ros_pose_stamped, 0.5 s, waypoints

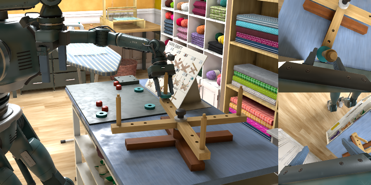R 353 -326 360, 0 0 -100, 0 100 0, 110. L 608 233 123, 25 -44 -86, -86 -50 0, 47. Base. Camera 744 -1241 634, -16 93 -33, 99 17 0
right_pose: {position: {x: 0.3532, y: -0.3255, z: 0.3600}, orientation: {x: 0.000, y: 1.000, z: 0.000, w: 0.000}}
right_gripper: {position: 0.1100}
left_pose: {position: {x: 0.6080, y: 0.2331, z: 0.1226}, orientation: {x: 0.837, y: -0.482, z: 0.226, w: 0.130}}
left_gripper: {position: 0.0475}
base: {forward: 0.0000, left: 0.0000, turn_left: 0.000}

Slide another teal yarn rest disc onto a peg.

right_pose: {position: {x: 0.3531, y: -0.3256, z: 0.3604}, orientation: {x: 0.000, y: 1.000, z: 0.000, w: 0.000}}
left_pose: {position: {x: 0.6079, y: 0.2336, z: 0.1107}, orientation: {x: 0.837, y: -0.482, z: 0.226, w: 0.130}}
left_gripper: {position: 0.0615}
base: {forward: 0.0001, left: -0.0002, turn_left: 0.000}
